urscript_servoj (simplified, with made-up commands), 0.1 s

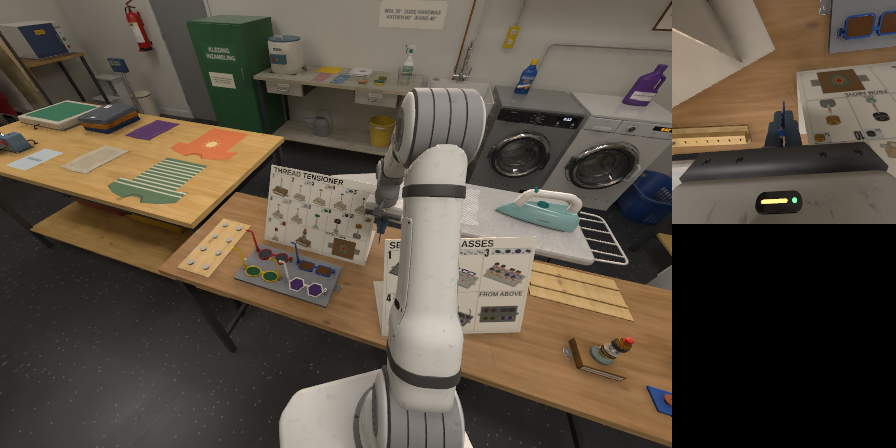R joints 17 33 104 -1 43 16, 567 -153 1020, 0 -1 -100, 54 84 -1, 3. Torso joints 601. Base. Head -13 44. Camera 4 132 1637, 70 -16 -69, -22 -97 0
servoj([0.2904, 0.5715, 1.8158, -0.0090, 0.7515, 0.2815])
rq_move(248)
set_torso([0.601])
set_base([0.000, 0.000, 0.0000])
set_head([-0.2260, 0.7674])

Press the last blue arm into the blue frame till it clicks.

servoj([0.1889, 0.5479, 1.8785, -0.0022, 0.7151, 0.3780])
rq_move(255)
set_base([0.000, 0.000, -0.0003])
